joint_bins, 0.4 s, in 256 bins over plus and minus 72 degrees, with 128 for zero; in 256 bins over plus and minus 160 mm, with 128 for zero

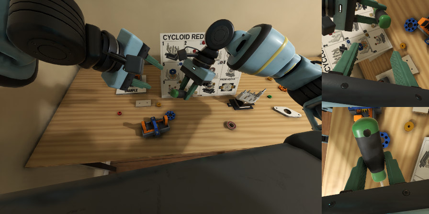R joints 107 44 -70 104 106 -90 131, 466 -148 142, -21 38 -90, 94 34 -8, 31. L joints 134 33 -87 122 83 -54 127, 450 -27 260, 32 -62 -72, -36 62 -70, 56. Torso joints 376. Base. Camera 196 -11 467, 56 -9 -82, -16 -99 0

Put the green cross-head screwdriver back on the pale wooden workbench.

126 144 114 146 100 128 149 1 128 128 128 128 128 128 128 130 128 128 128 128
